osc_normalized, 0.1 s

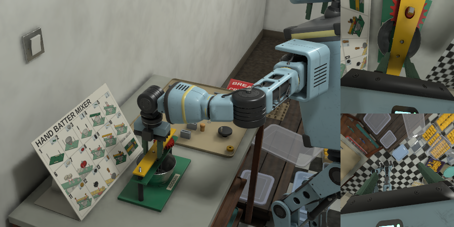R 383 -347 346, 0 0 -100, 0 -100 0, 110. L 241 718 143, 0 0 -100, -88 -47 0, 39. Base. Camera -730 1453 1067, 65 -54 -53, -64 -77 1

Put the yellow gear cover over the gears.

[0.000, 0.000, 0.000, 0.000, 0.000, 0.000, -1.00, -0.004, 0.005, -0.004, 0.000, 0.000, 0.000, 0.44, 0.000, 0.000, 0.000]
